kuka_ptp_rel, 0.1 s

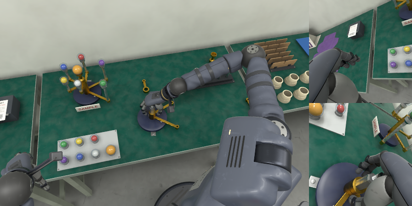R joints 95 49 -112 115 64 -38 41, 501 -112 70, -4 5 -100, 77 64 0, 44, tips 14 17 124, 24 77 125, 6 76 125, -10 40 66, -22 40 58. L joints 61 73 -25 115 77 -97 31, 473 382 311, 0 0 -100, -100 0 0, 96, tips 15 12 123, 21 -106 124, 4 -106 125, -13 -107 122, -28 -104 102. Torso joints 648. Base. Camera 98 242 1008, 39 -36 -85, -67 -74 1

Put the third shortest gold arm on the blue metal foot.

R: PTP_REL {A1 0.22, A2 0.02, A3 0.08, A4 0.05, A5 0.35, A6 -0.14, A7 -0.16}
R: GRIP(44.8)
